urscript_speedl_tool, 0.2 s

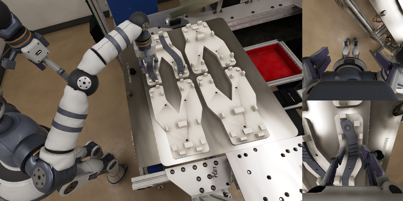R -93 584 486, 0 100 1, -99 0 -14, 46. L -398 411 352, 0 100 0, 83 0 -55, 120. Camera 603, -13 88 46, 99 15 0

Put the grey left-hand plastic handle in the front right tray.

speedl(in_tool([0.002, -0.004, 0.001, 0.00, 0.00, 0.00]), a=5) # right
rq_move(241) # right
speedl(in_tool([0.000, 0.000, 0.000, 0.00, 0.00, 0.00]), a=5) # left
rq_move(0) # left
